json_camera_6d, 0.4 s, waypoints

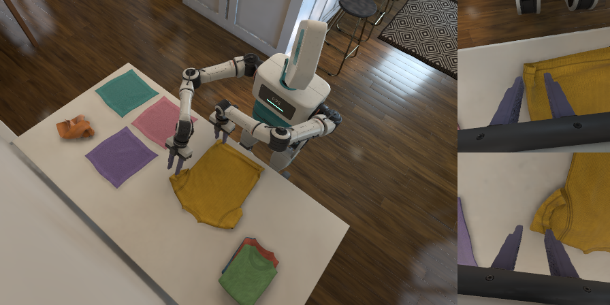R -273 84 1373, -30 74 61, 78 55 -29, 40. L -43 -74 1487, -7 51 86, 78 56 -27, 38. Base. Camera 2128, 9 -47 -88
{"right": {"position": [-0.273, 0.084, 1.373], "rotation": [0.551, -0.389, 0.738, 0.780, 0.554, -0.290], "gripper": 0.040}, "left": {"position": [-0.043, -0.074, 1.487], "rotation": [0.619, -0.652, 0.437, 0.782, 0.563, -0.268], "gripper": 0.038}, "base": [0.000, 0.000, 0.000]}

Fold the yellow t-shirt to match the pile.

{"right": {"position": [-0.272, 0.111, 1.389], "rotation": [0.553, -0.386, 0.738, 0.779, 0.554, -0.294], "gripper": 0.040}, "left": {"position": [-0.047, -0.066, 1.512], "rotation": [0.618, -0.648, 0.445, 0.782, 0.567, -0.261], "gripper": 0.038}, "base": [0.000, 0.000, 0.000]}
